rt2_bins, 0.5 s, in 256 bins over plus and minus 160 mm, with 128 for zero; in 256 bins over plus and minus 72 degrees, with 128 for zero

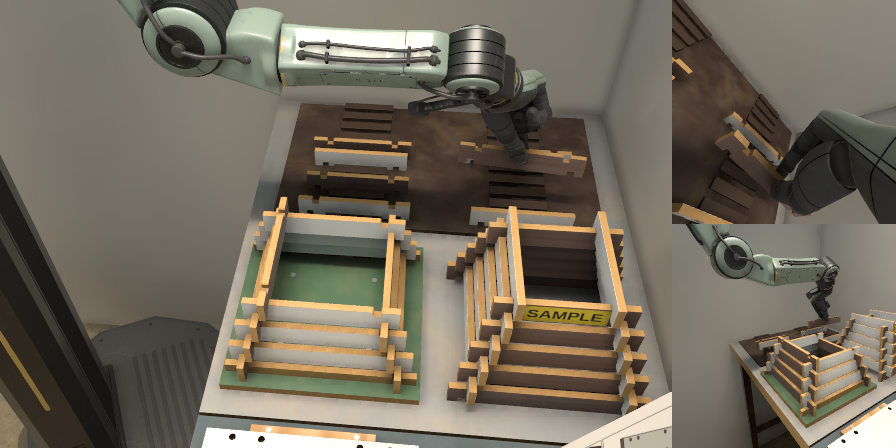R 685 -195 120, 32 -25 -91, 62 79 0, 0, tips 19 45 149, 22 68 151, 8 53 83, -13 48 75. Base. Camera 160 -864 818, 22 65 -73, 94 -34 -2

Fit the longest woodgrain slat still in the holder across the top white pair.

0 71 136 158 129 127 97 255 128 128 128 128 128 128 128 129 124 128 129 125 128 128 128
